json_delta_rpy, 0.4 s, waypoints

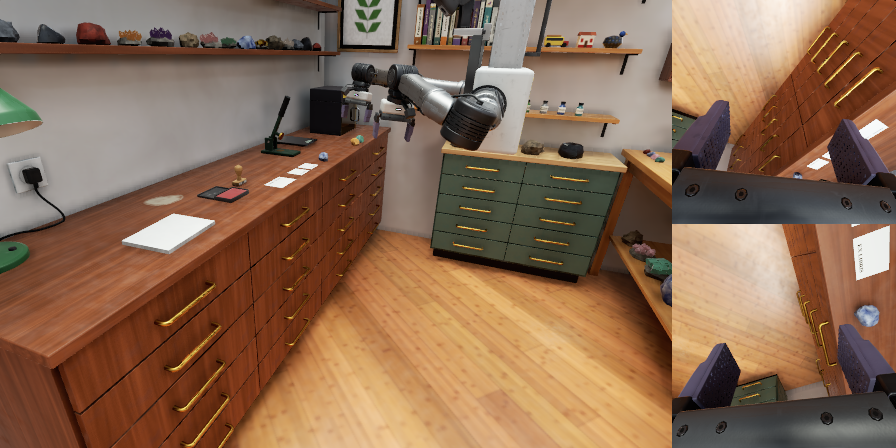R 540 17 385, 10 13 -99, 99 -14 8, 94. L 302 367 394, 12 -5 -99, 90 42 9, 94. Base. Camera 29 1575 631, 32 -85 -41, -93 -36 2

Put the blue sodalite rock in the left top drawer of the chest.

{"right": {"position": {"x": 4.7, "y": -2.5, "z": -3.2}, "rotation": {"roll": 0.5, "pitch": -0.5, "yaw": -3.0}}}
